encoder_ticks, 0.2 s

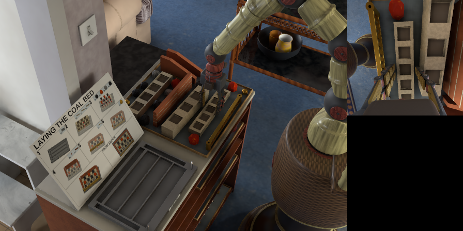R joints 16 14 35 103 0 29 -92, 495 -135 53, -1 0 -100, 97 -24 -1, 61. Torso joints 219. Base. Camera 297 1135 1369, 18 -65 -73, -96 -28 1
2233,2202,2442,3222,2048,2376,997,61,219,0,0,2048

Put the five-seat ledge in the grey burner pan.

2233,2214,2450,3218,2048,2361,998,61,219,0,0,2048
